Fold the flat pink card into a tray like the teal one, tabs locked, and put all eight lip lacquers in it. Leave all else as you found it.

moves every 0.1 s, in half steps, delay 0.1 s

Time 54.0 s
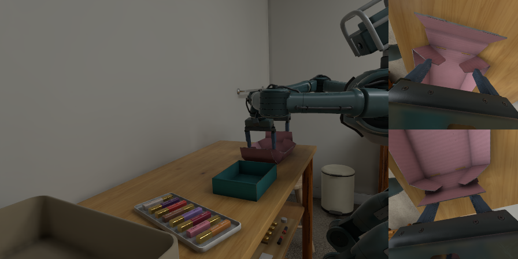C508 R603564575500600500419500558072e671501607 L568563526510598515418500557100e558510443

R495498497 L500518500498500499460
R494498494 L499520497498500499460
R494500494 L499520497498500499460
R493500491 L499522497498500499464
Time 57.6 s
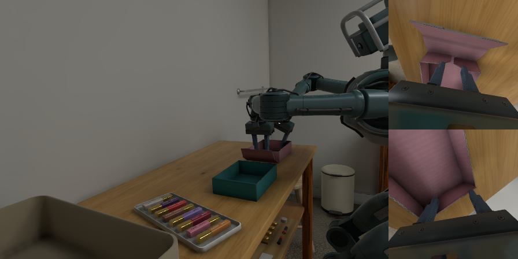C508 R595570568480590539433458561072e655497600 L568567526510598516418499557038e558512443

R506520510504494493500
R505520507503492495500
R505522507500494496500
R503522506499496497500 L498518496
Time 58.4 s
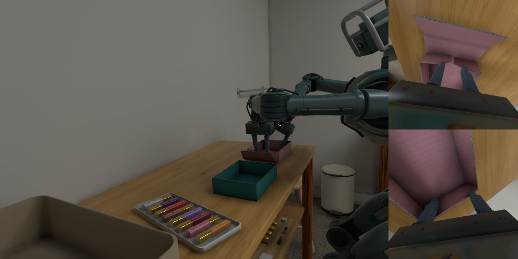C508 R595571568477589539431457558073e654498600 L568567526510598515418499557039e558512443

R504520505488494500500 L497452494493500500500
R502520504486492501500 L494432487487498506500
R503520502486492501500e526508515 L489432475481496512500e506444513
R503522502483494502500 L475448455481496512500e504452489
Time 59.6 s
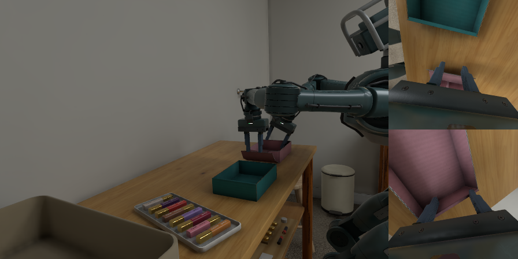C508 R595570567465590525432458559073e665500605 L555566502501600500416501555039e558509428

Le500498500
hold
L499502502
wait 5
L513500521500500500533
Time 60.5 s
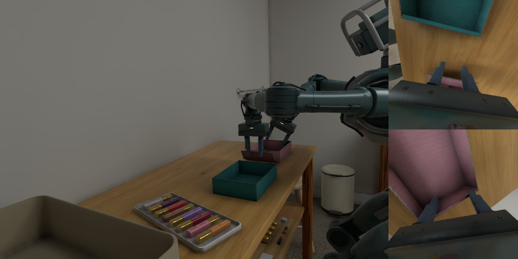C508 R595570567465590525432458559073e665500605 L555566502501600500416501555039e558508428

L528494544
L533486554
L531480553
L531478550
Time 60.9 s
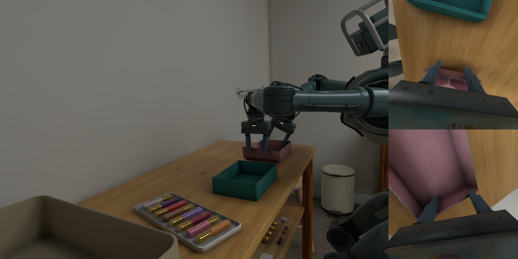C508 R595570567465590525432458559073e665500605 L561563511500600500416501555066e558507438

L530480548e506482552
L530488548504500498500
L527496548506500497500
L530506548509500493500
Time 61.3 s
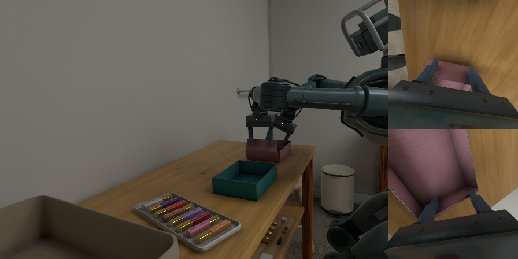C508 R595570567465590525432458559073e665500605 L567560521501600501416500554072e559505447

L529514549513498494500
L521524543517496503500
L513528533520494517500
L503524518520492526500
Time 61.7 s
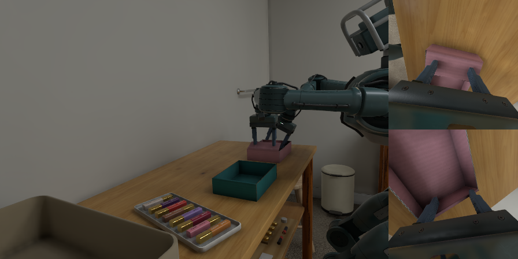C508 R595570567465590525432458559073e665500605 L573563531500599511415494553072e559508451

L493516505518488529500e498490487
L486510496513488533500e502478497
L485508494506488534500e502480504
L489506496502492520500
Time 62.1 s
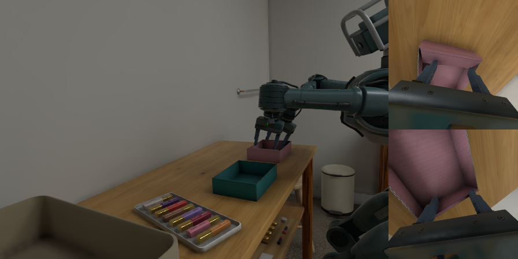C508 R595570567465590525432458559073e665500605 L572566531473594521416466543072e559505450

L493504500500498507500
hold
L497502501
hold
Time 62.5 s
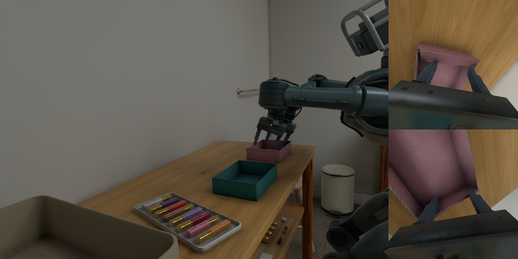C508 R595570567465590525432458559073e665500605 L571566531470593521417463542072e560505451

L492506493495492504500
L486512485490486508500
L483512481486486513500
L485510482482490515500
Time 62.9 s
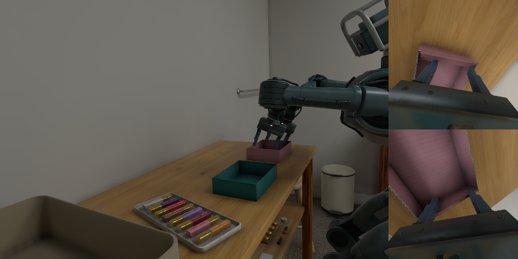C508 R595570567465590525432458559073e665500605 L570567529465592515416462538072e560504453

L489512487480496514500
L490516489482500510500
R505524503 L491518492486504508500
L492518493491504504500
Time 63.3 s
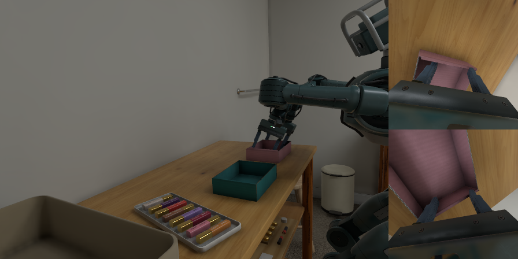C508 R594570567465590524432458560073e665500605 L569569527457590504418459541072e562503459

L495520497495506501500
L495524497496508500500
L497526498497506498500
L497526498498506496500
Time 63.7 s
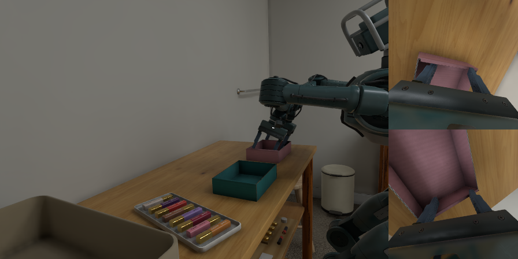C508 R594570567465590524432458560073e665500605 L569569527455589504420458543073e562504459

L497524498
hold
hold
R500498496488498497500 L501496503503502488500
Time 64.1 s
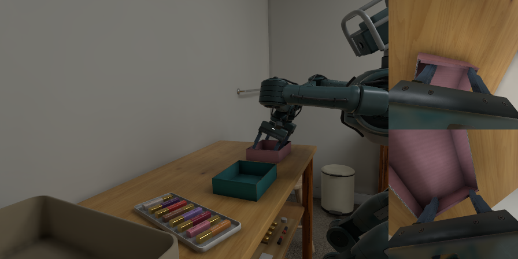C508 R594570567465590524432458560073e665500605 L569570528455589506421457543073e562504459

R497470489480498502500 L506468510509502484500
R494432490485498503500 L506428513509502489500
R500404496 L504402505505500496500e505450484
R510402506 L494402487505492499500e505446475
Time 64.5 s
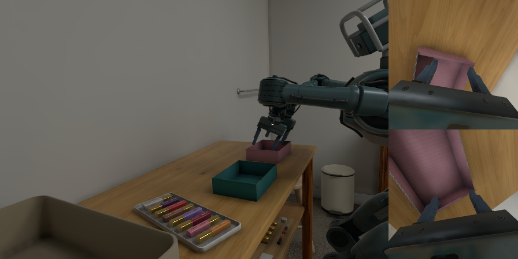C508 R594560566463592516432462563072e670496606 L569559529461591511418460542072e562498454

R522412518501500498500 L482416467507480500500
R545442542504500498500 L462450434513462501500
R566474562505500496500e589506518 L446484406521448500500
R576492572505500496500e602520516 L438502392525440501500
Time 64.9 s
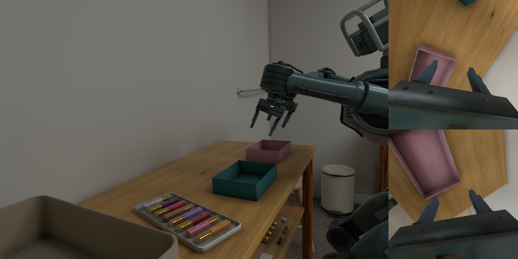C508 R603544574465592518432462562072e684493608 L562545516458590510411457514072e560493439

R578494573505500496500e603528510 L439504390524440502500
R576494572505500496500 L439504390522440501500
R573494569505500496500 L439502390522440501500
R558496555505500496500 L440504388522438501500e526522392
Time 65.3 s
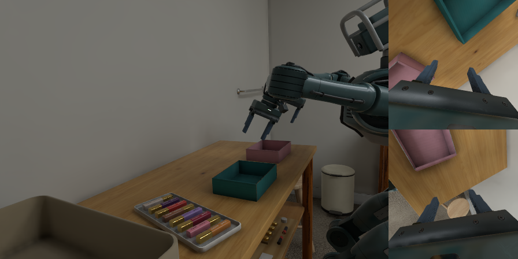C508 R617543588467592520430462561072e706500609 L550545495454588507414458472072e562498414

R539498537504500498500 L442504389524438502500e535520397
R519498518 L439502390524440502500
L439502390523440500500
L441504391523440500500
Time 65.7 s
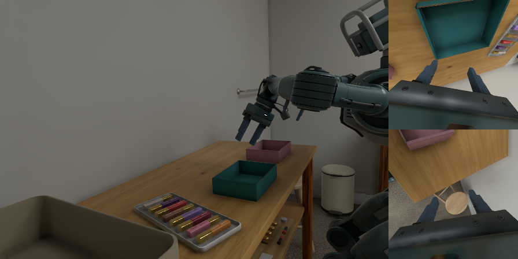C508 R625542595468592522430461560072e712504608 L537545470451587501438466429072e571504392

L441504391522440501500
L442504389522440501500
L442502389524440502500
L441502391524440502500
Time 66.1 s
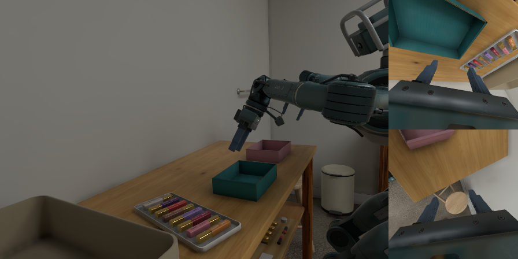C508 R625542595468592522430461560072e712503608 L523546443451587494483484403072e581510379

L441504391522440501500
L441502391522440501500
L444502390524440502500
L444504390524440502500
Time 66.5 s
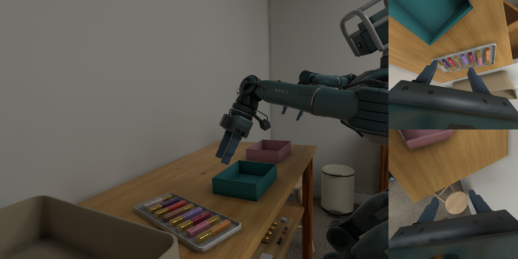C508 R625542595468592522430461560072e712503608 L512547421454588489523499403072e588512373

L443508392522442501500
L451530406520448502500
L462552427515458502500
L479558457508476502500
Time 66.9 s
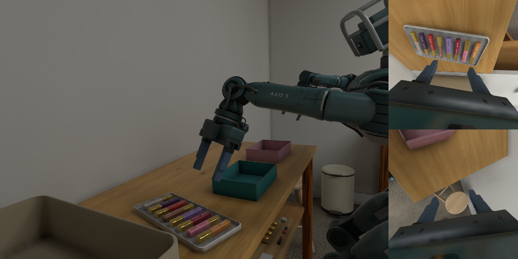C508 R625542595468592522430461560072e712503608 L501551399459590485560515421072e589513372

L492552486
L500530500
L501510503
hold
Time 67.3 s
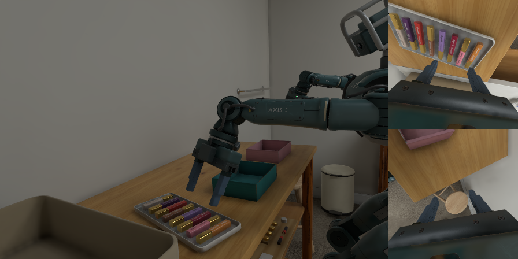C508 R625542595468592522430461560072e712503608 L499560396459590485565517426072e589514372

hold
hold
hold
L500498500
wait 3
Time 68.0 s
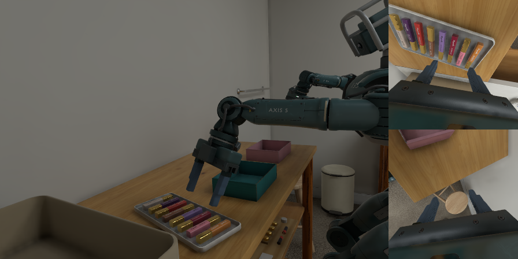C508 R625542595468592522430461560072e712503608 L499560396459590485565517426072e589514372

L498510499501498498538
L498522496
L498534496
L497540494502498501500
L498538496
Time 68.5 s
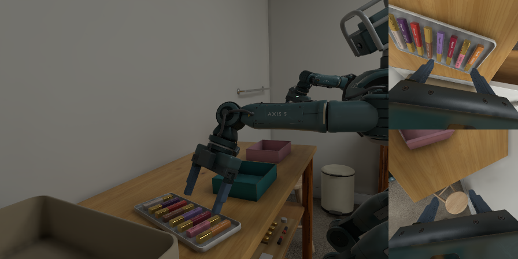C508 R625542595468592522430461560072e712503608 L499565395460590485565517426097e589514372

L499534497
L500530500
L499524502
L493512508
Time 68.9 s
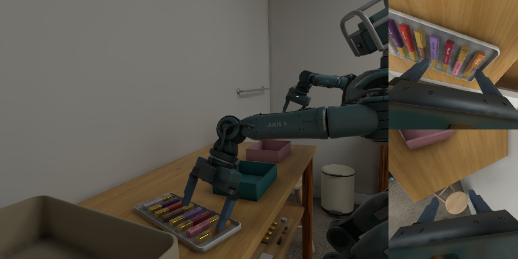C508 R625542595468592522430461560072e712503608 L498572395459590485566517427110e589515372

L487504514498500499500
L490506513492500493500
L495510504485500486500
L500510500483500485500
